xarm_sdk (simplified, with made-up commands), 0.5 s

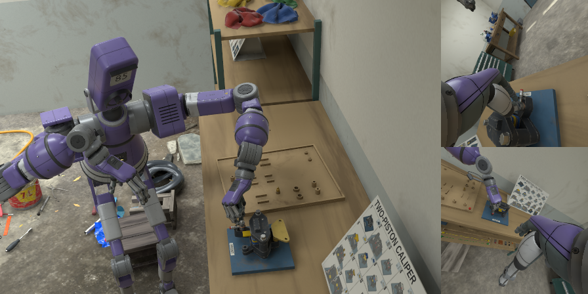R 480 -55 1090, 0 1 -100, 67 74 1, 96, tips 15 -12 123, 21 106 124, 4 106 125, -13 107 122. L 566 262 911, 39 7 -92, -28 96 -4, 0, tips 20 -38 123, 18 -54 123, 7 -45 63, -10 -43 55. Base. Camera 1690 -211 2014, -78 30 -55, 40 91 -7
right.set_servo_cartesian([480.0, -54.8, 1089.8, 179.6, -0.2, 137.6])
right.set_gripper_position(850)
right.move_thumb(15.0, -12.0, 123.1)
right.move_index(21.1, 105.6, 124.2)
right.move_middle(4.0, 106.3, 125.3)
right.move_ring(-12.5, 106.7, 121.6)
left.set_servo_cartesian([565.8, 262.4, 910.6, -177.4, 23.0, -162.8])
left.set_gripper_position(0)
left.move_thumb(20.2, -38.1, 122.6)
left.move_index(17.5, -54.3, 122.9)
left.move_middle(6.9, -45.1, 62.5)
left.move_ring(-9.8, -42.8, 55.3)
base.move(0.0, 0.0, 0.0)

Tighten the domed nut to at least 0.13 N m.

right.set_servo_cartesian([481.4, -54.5, 1089.2, 179.7, -0.2, 137.6])
left.set_servo_cartesian([572.2, 264.1, 911.0, -177.3, 23.5, -142.9])
left.set_gripper_position(140)
left.move_thumb(12.5, -24.4, 124.1)
left.move_index(12.9, -69.3, 125.6)
left.move_middle(6.2, -43.8, 74.0)
left.move_ring(-9.8, -40.8, 65.4)
